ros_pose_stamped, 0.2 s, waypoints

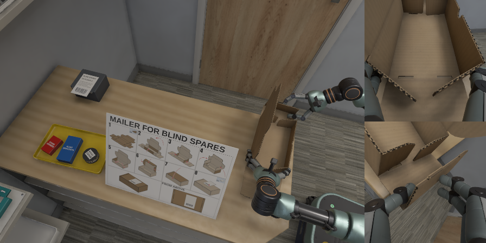R 647 -161 40, 71 34 -62, 70 -46 54, 36, tips 0 -24 144, 12 30 146, -12 28 146. L 663 110 34, 2 -82 -57, -100 -2 0, 126, tips 0 79 143, 12 -78 143, -12 -74 145. Base. Camera 806 591 905, 22 -49 -84, -90 -43 1
right_pose: {position: {x: 0.6471, y: -0.1612, z: 0.0397}, orientation: {x: 0.740, y: 0.513, z: 0.430, w: 0.070}}
right_gripper: {position: 0.0362}
right_thumb: {thumb_x: 0.0000, thumb_y: -0.0242, thumb_z: 0.1437}
right_index: {index_x: 0.0115, index_y: 0.0302, index_z: 0.1463}
right_middle: {middle_x: -0.0115, middle_y: 0.0280, middle_z: 0.1459}
left_pose: {position: {x: 0.6626, y: 0.1105, z: 0.0345}, orientation: {x: 0.630, y: -0.621, z: 0.334, w: 0.326}}
left_gripper: {position: 0.1261}
left_thumb: {thumb_x: 0.0000, thumb_y: 0.0788, thumb_z: 0.1433}
left_index: {index_x: 0.0115, index_y: -0.0776, index_z: 0.1433}
left_middle: {middle_x: -0.0115, middle_y: -0.0738, middle_z: 0.1449}
base: {forward: 0.0000, left: 0.0000, turn_left: 0.000}

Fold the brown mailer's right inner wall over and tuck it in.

right_pose: {position: {x: 0.6454, y: -0.1519, z: 0.0363}, orientation: {x: 0.733, y: 0.534, z: 0.417, w: 0.060}}
right_gripper: {position: 0.0368}
right_thumb: {thumb_x: 0.0000, thumb_y: -0.0253, thumb_z: 0.1447}
right_index: {index_x: 0.0115, index_y: 0.0282, index_z: 0.1463}
right_middle: {middle_x: -0.0115, middle_y: 0.0270, middle_z: 0.1460}
left_pose: {position: {x: 0.6629, y: 0.1094, z: 0.0339}, orientation: {x: 0.629, y: -0.622, z: 0.334, w: 0.325}}
left_gripper: {position: 0.1227}
left_thumb: {thumb_x: 0.0000, thumb_y: 0.0618, thumb_z: 0.1493}
left_index: {index_x: 0.0115, index_y: -0.0716, index_z: 0.1463}
left_middle: {middle_x: -0.0115, middle_y: -0.0548, middle_z: 0.1499}
